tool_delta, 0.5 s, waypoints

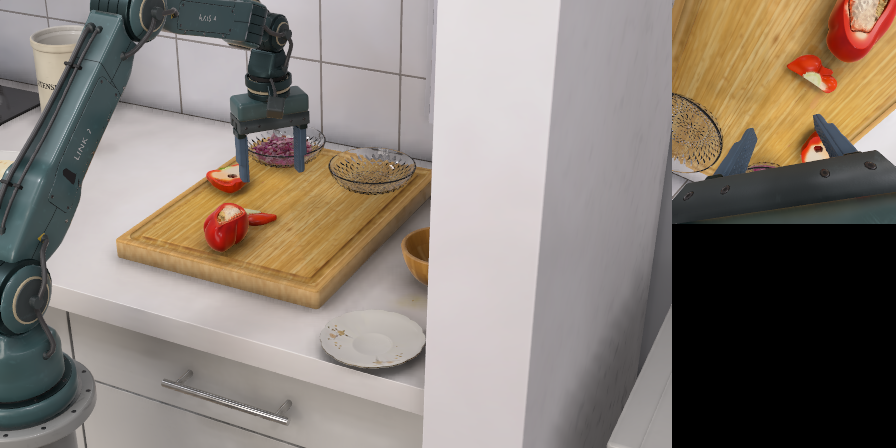R -105 718 1575, 0 100 0, -92 0 -39, 79. Camera 799, 0 46 89, 100 1 0

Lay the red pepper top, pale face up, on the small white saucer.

R421545500500500500497
